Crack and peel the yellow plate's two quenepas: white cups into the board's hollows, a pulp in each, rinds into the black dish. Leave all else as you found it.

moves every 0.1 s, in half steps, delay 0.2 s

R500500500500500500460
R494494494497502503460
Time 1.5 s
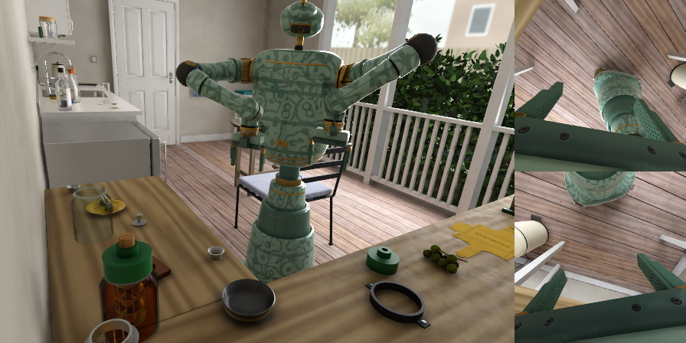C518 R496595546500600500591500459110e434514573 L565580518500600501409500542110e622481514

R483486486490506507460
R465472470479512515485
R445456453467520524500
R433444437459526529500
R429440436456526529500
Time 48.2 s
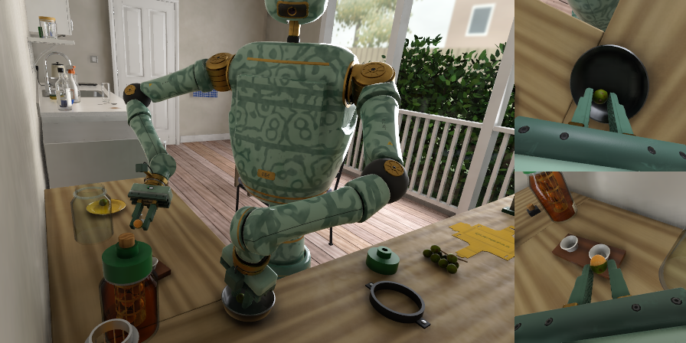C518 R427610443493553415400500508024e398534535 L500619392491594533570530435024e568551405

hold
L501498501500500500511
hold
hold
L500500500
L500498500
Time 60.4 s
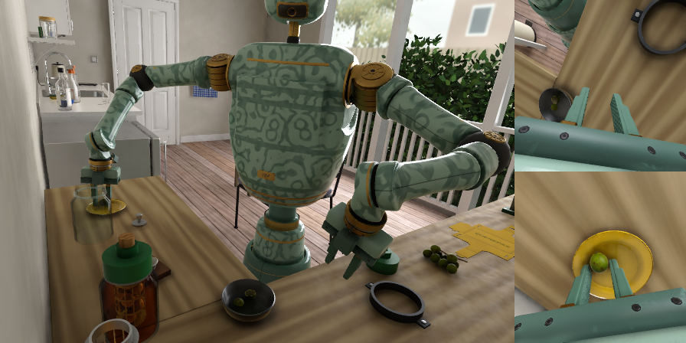C518 R376622497496600494598505518026e397519553 L547593390491594533570529435035e615534407

hold
R501498501500500500497
hold
hold
R500498500
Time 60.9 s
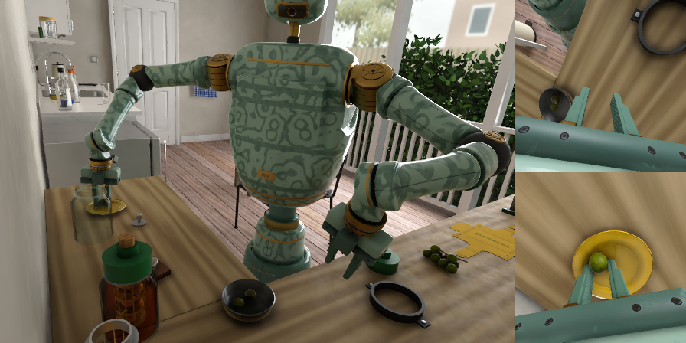C518 R377622497496600494598505518023e397519553 L547593390491594533570529435035e615534407

R500490500
R501478499500498500500
R506458497500496500500
R513444493499490499500
R537440481494472497500
R561446468490454496500
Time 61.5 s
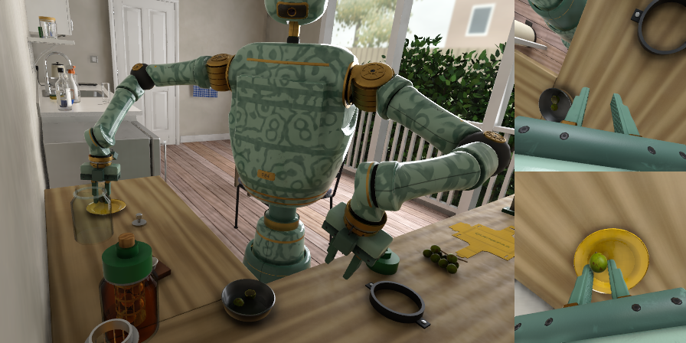C518 R377616497496600494598505520023e398516557 L547593390491594533570529435035e615534407

R580454456484440496500
R591460450482430496500
R597462447479426498500
R598466446477426500500
R595474440475426503500
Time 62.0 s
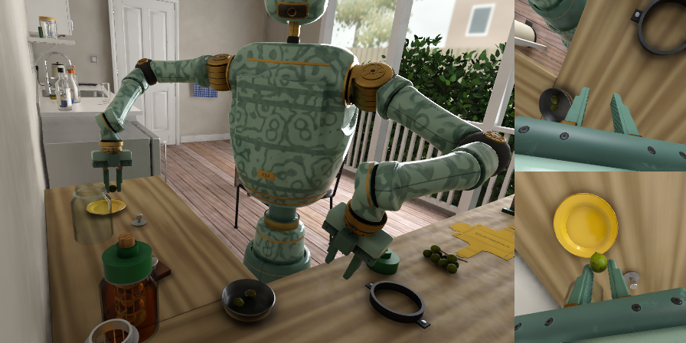C518 R395603487505598482577508563023e399514560 L547593390491594533570529435035e615534407

R594486433473426504500
R591496427473428507500
R590504426470430510500e485522442
R588508425467430512500e486524438
R587510423466432514500e489530432
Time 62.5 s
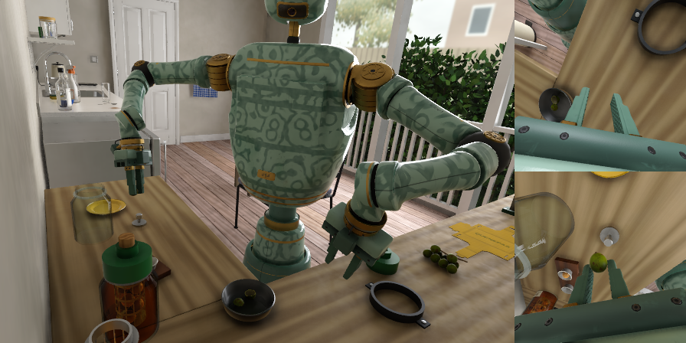C518 R420598470517593467522529593023e397518551 L547593390491594533570529435035e615534407

R587514423464434515500
R586514424463434517500
R586514424460436519500
R586514424459438524500
R584512423457440525500
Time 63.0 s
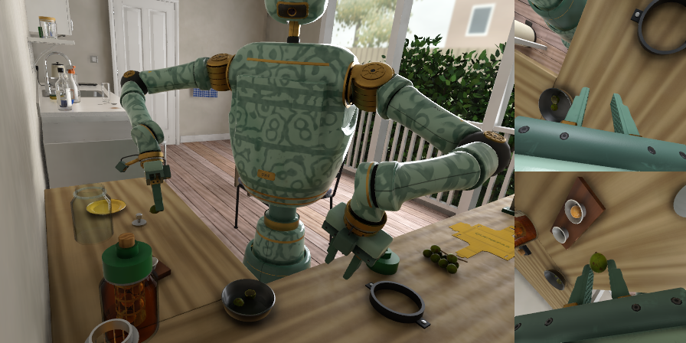C518 R443602450529584454461555574023e396528532 L547593390491594533570529435035e615534407

R584512423456442526500
R584512423454444528500
R584514423453446529500 L497500500501500501500
R584514423452448531500 L484502501503500506500
R584514423452450533500 L465504507506502509500
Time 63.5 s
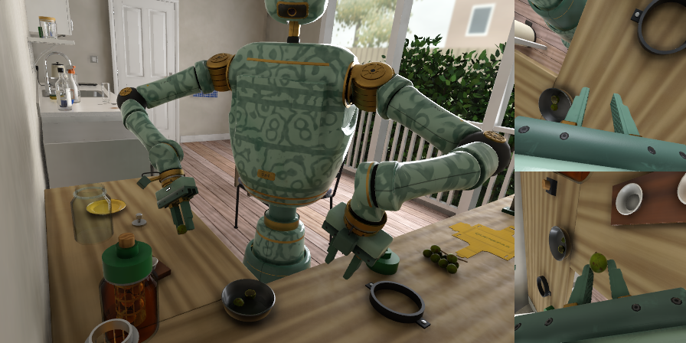C518 R466605430539571441421559518023e402540512 L547593390491594533570529435035e615534407

R584512423450452535500 L433508512511506517500
R583512424449454536500 L404512516515508524500
R580512427449458536500 L387514519515508530500
R573510434452464533500 L382514520517508531500
R554508450463474525500 L385512520515508533500
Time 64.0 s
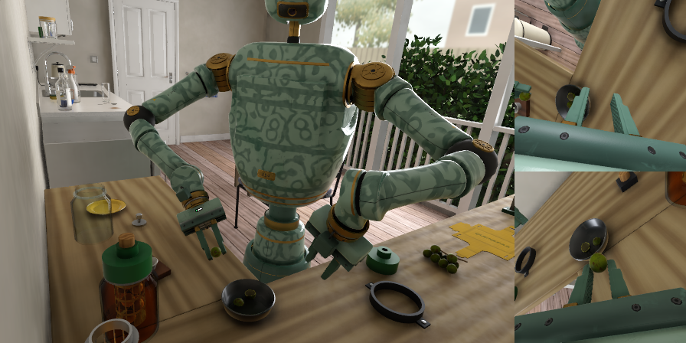C518 R489608410548556432412527460023e417550494 L531596392480589542562545435035e603542405

R533506468474484517500 L394510517512506530500
R514502483 L418508513508504523500
L448506509507502516500
R500500500 L476502504
L493500501
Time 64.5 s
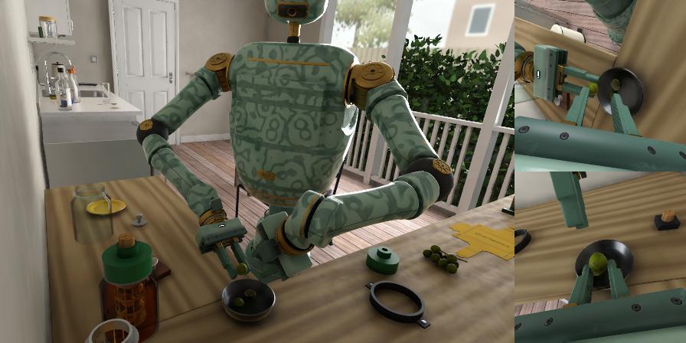C518 R500609401552547428419500442023e425555489 L505598396463576553545565439035e586550405

R499500501499500501500
hold
hold
L496508507500502500500
L490516513501502499500
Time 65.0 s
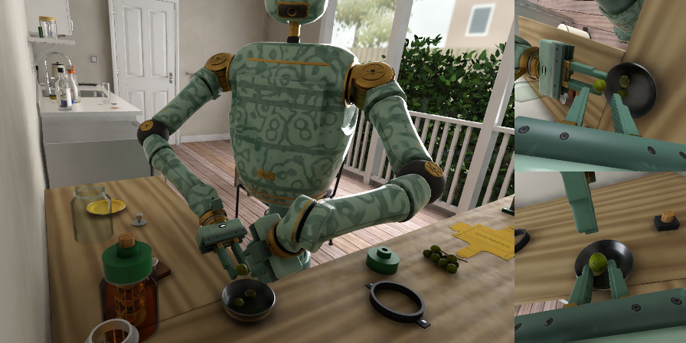C518 R499610401551547428419500442023e425556489 L503599396461575554544567439035e586550405

L484524518501502499500
L484528521501502499500
L487526521
L490520515
L494510508500500500500
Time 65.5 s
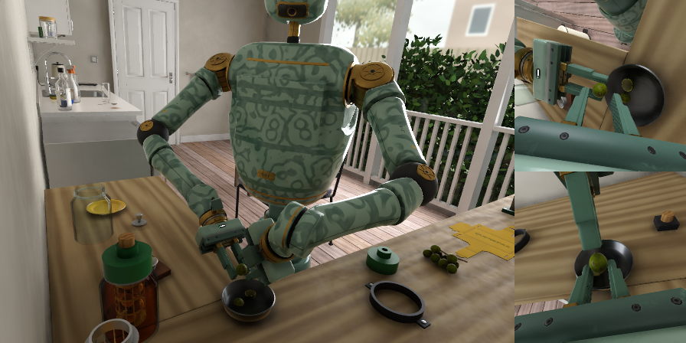C518 R499610401551547428419500442023e425556489 L500604400463574556543567440035e582553406

L499504504
hold
hold
L500498500500500500497
hold
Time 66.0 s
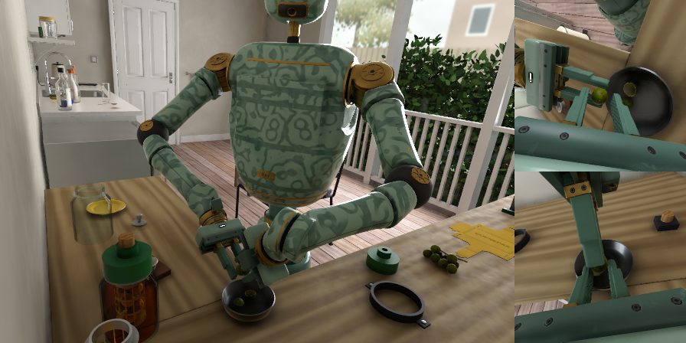C518 R499610401551547428419500442023e425556489 L499606402463574556543567440035e581554407

L499498501500500500497
hold
L501500501500500500497
hold
L500500500500500500497
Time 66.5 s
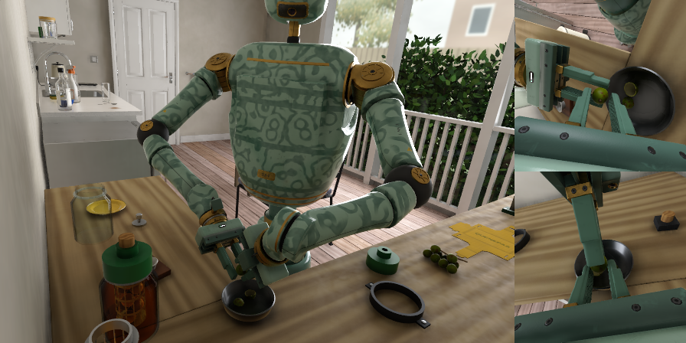C518 R499610401551547428419500442023e425556489 L499606402463574556543567440026e581554407

hold
L500498500500500500497
hold
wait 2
R501500501500500500495
hold
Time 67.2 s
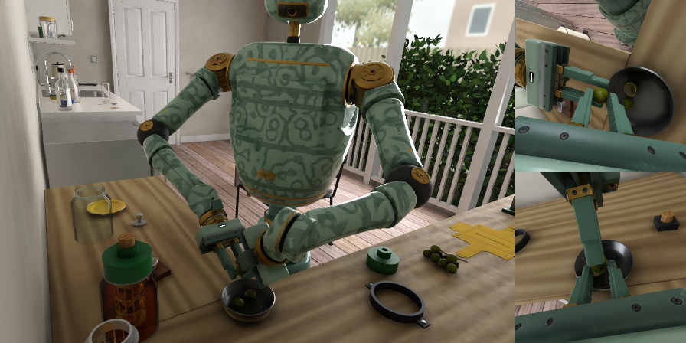C518 R499610401551547428419500442023e425556489 L499606402463574556543567440024e581554407

R501500501500500500504
hold
R500498500
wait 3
R500498500500500500509
hold
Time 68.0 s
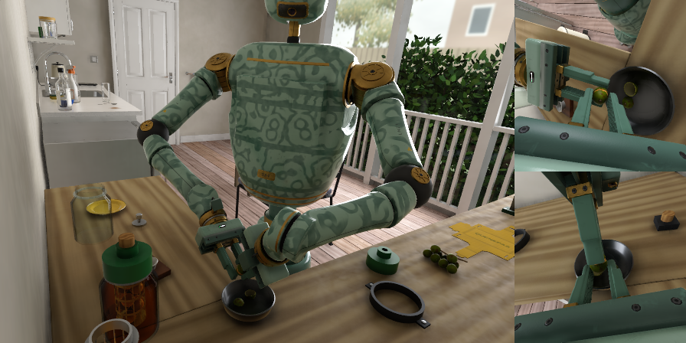C518 R499610401551547428419500442023e425556489 L499606402463574556543567440024e581554407

hold
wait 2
L504494496
L507486490
R501500501 L511478483
L513474482
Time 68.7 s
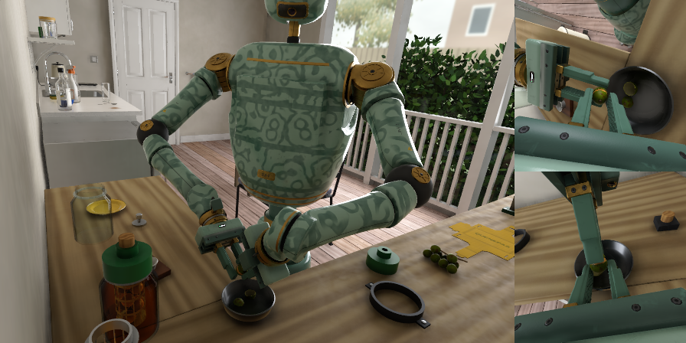C518 R499610401551547428419500442024e425556489 L500605401463574556543567440024e582553406

L511474483
L510480487
L506488492
hold
L500498500
